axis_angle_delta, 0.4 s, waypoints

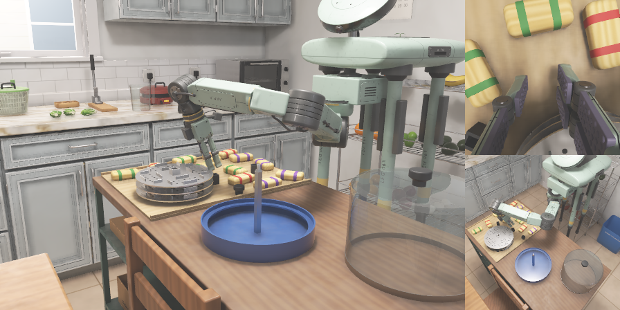R 614 -126 64, -34 3 -94, 9 100 0, 33. Base. Camera 1238 951 417, -53 -81 -26, -84 55 0

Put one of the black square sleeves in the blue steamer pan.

position: 0.0 0.0 1.5; rotation: -0.33 0.85 -0.42 0.1
